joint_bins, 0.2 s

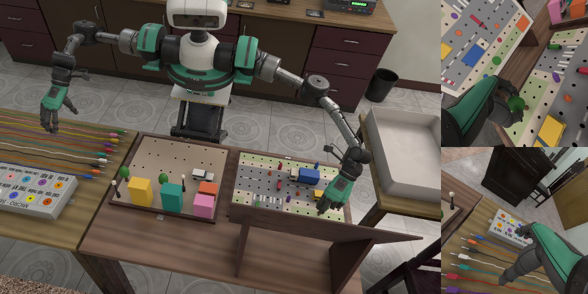R joints 85 97 -64 119 77 -68 35, 460 -422 1024, 1 0 -100, 98 -17 1, 96, tips 15 -12 123, 21 106 124, 4 106 125, -13 107 122, -28 104 102. L joints 79 74 -74 53 120 -63 -62, 534 577 892, 2 -1 -100, -86 50 -2, 30, tips 15 -24 124, 24 -69 125, 6 -69 125, -10 -42 56, -22 -41 51. Torso joints 226. Base. Camera 1167 257 1790, -68 -8 -73, -18 98 5

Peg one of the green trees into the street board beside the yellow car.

128 128 128 128 128 128 128 255 128 128 128 128 128 128 128 128 128 128 128 128 128 128 128 126 127 128 127 129 129 126 41 128 128 128 128 128 128 128 128 128 128 128 128 128 128 128 128 128 128 128
